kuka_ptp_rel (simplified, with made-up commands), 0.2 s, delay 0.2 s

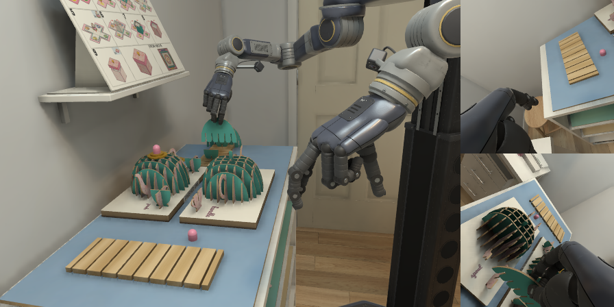R joints 79 74 -85 105 92 -65 -50, 453 -274 198, 20 -13 -97, 40 92 -4, 0, tips 16 41 124, 22 56 124, 3 53 122, -10 41 66, -22 39 60. L joints 93 94 -95 111 85 -47 12, 434 360 223, 0 -1 -100, -99 17 0, 96, tips 15 12 123, 24 -105 125, 6 -106 126, -10 -40 66, -21 -39 60. Torso joints 691. Base. Camera 682 743 436, -23 -92 -32, -96 26 -6

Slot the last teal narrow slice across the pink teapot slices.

R: PTP_REL {A1 -4.36, A2 0.43, A3 -1.34, A4 4.50, A5 -5.47, A6 1.27, A7 9.67}
